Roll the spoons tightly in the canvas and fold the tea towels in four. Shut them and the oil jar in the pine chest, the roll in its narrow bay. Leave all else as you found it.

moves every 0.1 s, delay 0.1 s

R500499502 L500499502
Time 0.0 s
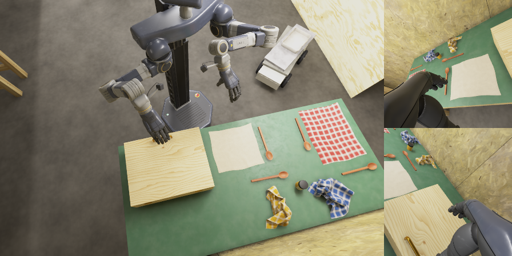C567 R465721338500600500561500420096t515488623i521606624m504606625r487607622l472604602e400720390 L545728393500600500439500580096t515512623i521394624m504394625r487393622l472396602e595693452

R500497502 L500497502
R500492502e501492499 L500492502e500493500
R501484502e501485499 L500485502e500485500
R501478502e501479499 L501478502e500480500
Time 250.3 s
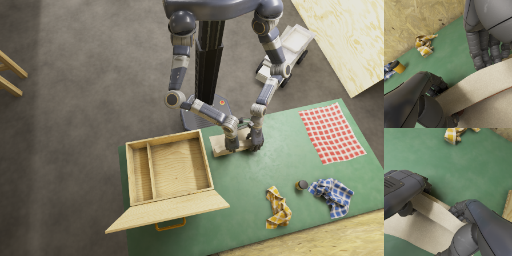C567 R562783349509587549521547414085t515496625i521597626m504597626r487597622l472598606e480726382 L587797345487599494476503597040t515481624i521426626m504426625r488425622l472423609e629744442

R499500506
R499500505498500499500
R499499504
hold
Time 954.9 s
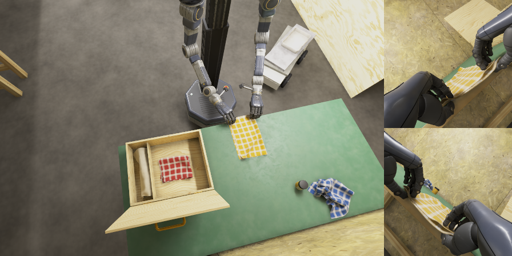C567 R565802387540574445544432441015t515535623i521565625m504566625r487564622l472566609e498759494 L597801394491573433510568573004t516457621i521439624m504438624r488441622l472439609e616758520

R499499502499500499500t502516494i500490497m500495498 L500501502498500500500t501494498
Rt501512496m500495499r500498500l500498500 L500501502t501496499i500508498m500502500r500501500l500502500
Rt500506498i499492498r500498500l500498500 Lt500499500i500506499r500501500
Rt500504499 Lt500502501i500505499m500501500r500501500
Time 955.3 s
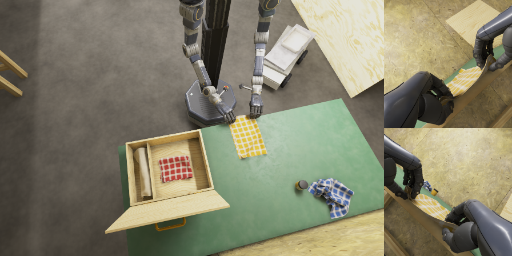C567 R565801387541572444543430442001t517546620i521563624m504562623r487562622l472564609e499759495 L597801395491571430510570571002t516456621i520439624m504439624r488442622l472440609e615758520

Rt500501500r500498500l500498500 Lt500503501i500504499m500501500r500502500l500501500
Rt500498501i500495499m500499500r500498500 Lt500504501i500503499
Rt499496502i500496500 Lt500504502i500502500
Rt499496502i500497500m500500501l500499500 Lt500504501
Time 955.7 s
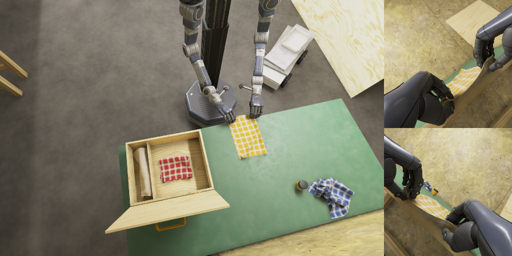C567 R565801387541572444543430442002t516545621i521562625m504562624r487560622l472561609e499759495 L597801395491571430510570571005t516459622i521440625m504439625r488444622l472442609e615758520

Rt499496502i500498500r500498500 Lm500500501
Rt500497501l500498500 Lt500502501l501501500
Rt500497501r500498500
Rm500499500r500498499 Lt500501501
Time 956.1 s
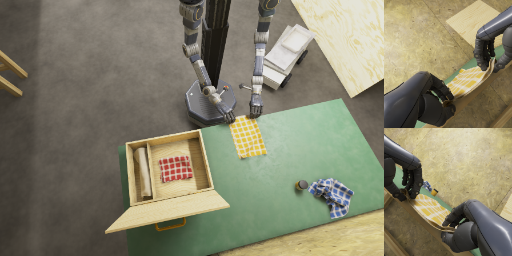C567 R565801387541572444543430442007t516540623i521562625m504562625r487559622l472560609e499759495 L597801395491571430510570571009t516463623i521440625m504439625r488444622l472442609e616758520

Rt500498501 Lm500501500r500501500l500501500
hold
Rt500499500i500499500
Rr500498500 Lr500501500
R499501500500500500500t500499500r500499500 L499501501r499500500l500499500
R499501501499500499500t500498501r500501500l500502500 L499500501500500501500t500501500i500501500r500497500l500497500
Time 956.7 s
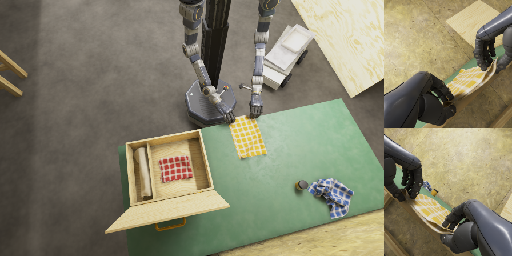C567 R565801387541572444543430443010t515537624i521562625m504562625r487558622l472559609e499759495 L597801395491571430510570571010t515464624i521440625m504439626r487445622l472443609e616758521

R499500501499500499500t500497501m500499501r500503500l500504500 L499500501499500501500t500502500r500495500l500495500
R499500501499500499500t500498500i500498500r500502500l500503500 L499500501498500501500t500501500m500502500r500496500
R499500501498500498500m500497500 L499500502498500500500r500498500
R499499501t500501500i500497500r500499500l500499500 L499500502498500500500t500499500i500502500m500503500r500501500l500501500
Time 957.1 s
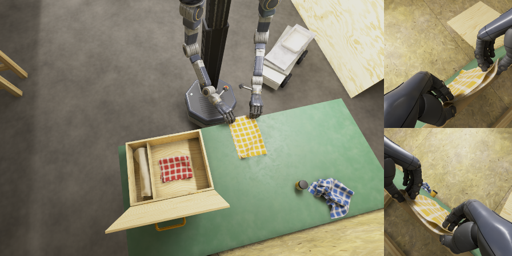C567 R565801388543570442541428444012t515534624i521561626m504562626r487560622l472562609e499759495 L597801395490570429509572569011t515466624i521440626m504439626r487440622l472439609e615758521

R500499502499500499500t500505499i500497499m500498499r500495500l500495500 L499500502498500500500t500495499i500503499m500502499r500505500l500505500
R500500502498500499500t501513496i500494497m500497498 L499500502498500500500t501489497i500506498m500504498
Rt502518494i499491497m500495498 Lt501487496i500508498m501505498r500505500l500504500
Rt501513495 Lt501492497i500506498
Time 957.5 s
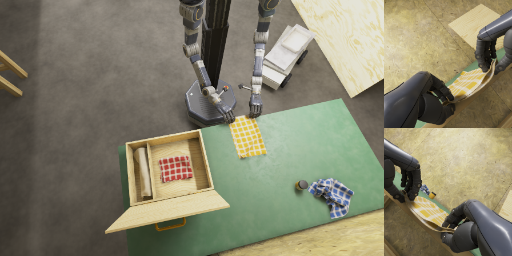C567 R565801388544567440540426446001t516542622i521559625m504559624r487556622l472557609e499759496 L597801395490567427509574567002t516459623i521442625m504441625r487445622l472443609e615758521

R499500501t501511496 Lt500496498i500505498m500502499
R499500501500500500500t501509496r501499499l500499500 Lt500498499i500504498l500501500
Rt501506498i500493498m500497499r501498499 L500500500500500500500t500499500i500503499
Rt500503499i500495499m500498500
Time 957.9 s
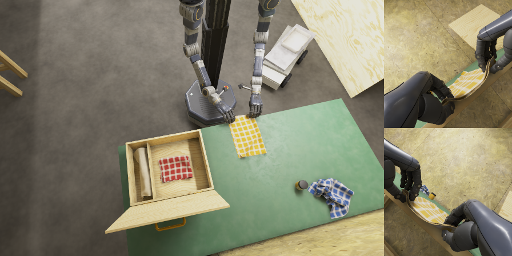C567 R565801388544567440540426446001t515543622i521559625m504559625r488555621l472556609e499759496 L597801395490567427509574567002t516459623i521442625m504442625r487447622l472445609e615758521

Rt500501500i500496499r500499500 L500500501t500496499i499504499
Rt500500501i500497499m500499500r500499500l500499500 Lt500497499
Rt500499500 Lt500498500
Rr500498500 Lt500499500i500503499m500501500
Rt501506498i500494498m501497499l500499500 Lt500493497i500506498m500503499
Rt501513495i500491497m501495498 Lt501486494i500510497m501505498
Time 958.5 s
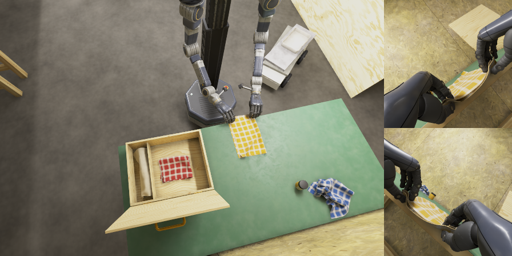C567 R565801388544567440540426446002t515541623i521558625m504559625r488554622l472555609e499759496 L597801395490567427509574567003t516459623i521442625m504442625r487447622l472445609e615758521

Rt502518493i499489496m501494498 Lt501484493i499511496m501506498
hold
hold
R499501500 Lr500501500l500501500
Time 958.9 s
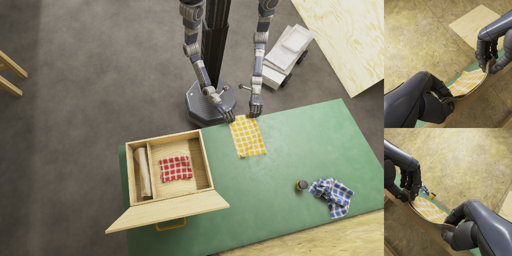C567 R565800388544567440540426446000t516543623i521558625m505558625r488554622l472555609e499759496 L597800395490567427509574567000t516457622i520442625m504443625r487447622l472445609e615758521

Ri500488496
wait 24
R499495501502502500500e493500500 L499494502502501500500
R499487501504504501500e489499503 L499487503503501499500
R500476501507507502500 L499479503504501498500i500512496
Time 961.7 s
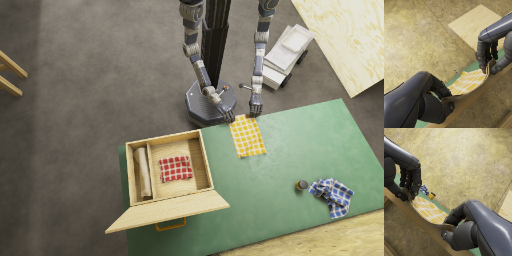C567 R565800388544567440539426446000t516543623i522558625m505558625r488554622l472555609e499759496 L597799396490569428509573568000t516457622i520442625m504443625r487448622l472446609e616758521

R499465500511510503500r500499500 L499474502507502498500
R499456499514510504500l500499500 L499471500509502499500
R499450497517510505500r500499500 L500471498510501500500t502484494m500505498
R501447495520509506500 L501472496510501500500
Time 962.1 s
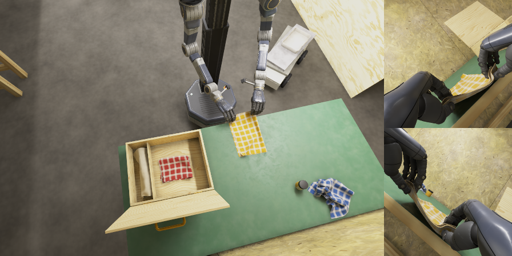C567 R565795387539572442536430438000t516543623i522557625m505558625r488553622l472554609e497759497 L596788396490577436512564576000t516458622i521442625m505444625r487448622l472446609e621756523

R504447495521506506500 L501472493510501501500
R506452496518502505500 L502471491510500501500t501484493r500501500l500501500
R505465495511499504500 L502470491509498501500i500513495m500505498
R500471490508498505500 L502469491509496501500
